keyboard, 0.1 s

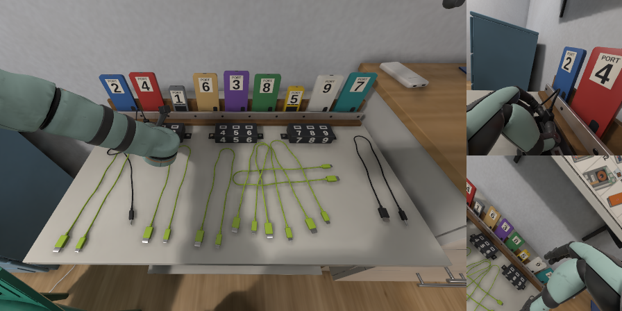R 189 38 258, 0 100 0, 0 0 100, 81, tips 13 -10 103, 18 89 104, 3 90 105. L -262 395 449, -1 50 86, 100 3 -1, 5, tips 18 -27 90, 15 -51 91, 5 -38 53. Base. Head 0 33. Camera 434, 0 77 64, 100 0 0

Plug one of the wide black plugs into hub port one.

L> f1 x5
